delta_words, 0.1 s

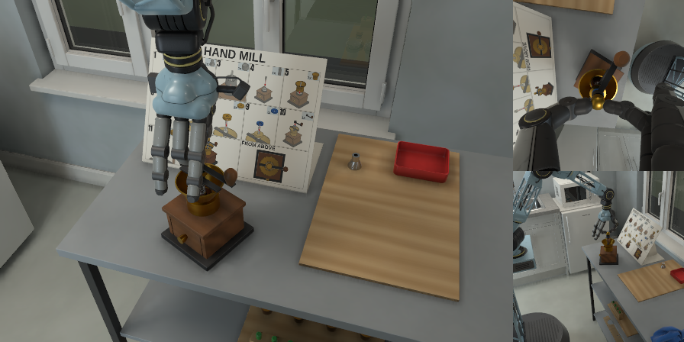R -123 542 673, 0 100 0, -24 0 -97, 16, tips 0 -22 158, 30 104 173, 0 18 160, -30 95 176. Base. Camera 769, -2 66 75, 100 3 0

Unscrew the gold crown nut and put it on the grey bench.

R up 1 tipaway 0 close 15t500505497i500503498m500490496r500500500 B500500500
